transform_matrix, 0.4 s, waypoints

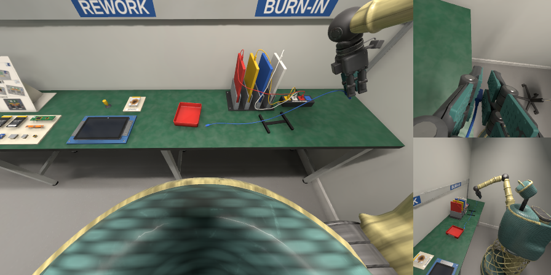R 576 -568 289, -34 -56 -75, -93 28 21, 11. Base. Camera 123 -1 609, 58 0 -81, 0 -100 0
matrix: -0.095 -0.935 -0.342 0.576 -0.777 0.285 -0.561 -0.568 0.622 0.213 -0.754 0.289; gripper: 0.011
base: 0.000 0.000 0.000

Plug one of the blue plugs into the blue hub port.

matrix: -0.005 -0.959 -0.282 0.607 -0.916 0.118 -0.383 -0.706 0.401 0.257 -0.879 0.260; gripper: 0.000
